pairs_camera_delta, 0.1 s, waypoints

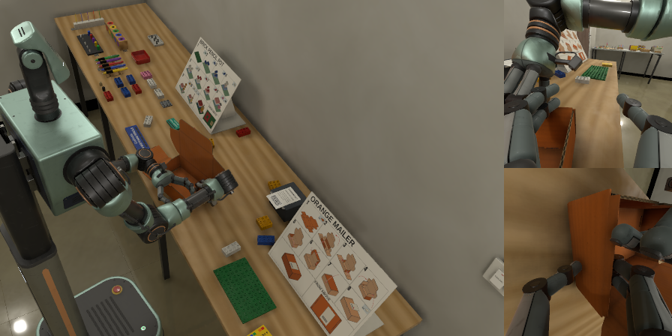R -194 108 1834, -43 25 87, -55 -83 -3, 20, tips 0 -17 144, 12 21 146, -12 20 146. L -266 111 1740, 69 61 -38, -70 46 -54, 84, tips 0 52 146, 12 -50 147, -12 -50 147. Base. Camera 2158, 6 -72 -69

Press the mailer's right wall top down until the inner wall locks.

R: position x=+0 y=+3 z=+0 rotation rx=-0.2 ry=+0.1 rz=+0.3 grip=-16 thumb thumb_x=+0 thumb_y=+0 thumb_z=+0 index index_x=+0 index_y=-3 index_z=-1 middle middle_x=+0 middle_y=-6 middle_z=-2 | L: position x=+0 y=+4 z=+4 rotation rx=+0.1 ry=-0.1 rz=+0.1 grip=+1 thumb thumb_x=+0 thumb_y=+0 thumb_z=+0 index index_x=+0 index_y=-1 index_z=+0 middle middle_x=+0 middle_y=-1 middle_z=+0 | base forward=+0 left=+0 turn_left=+0.0
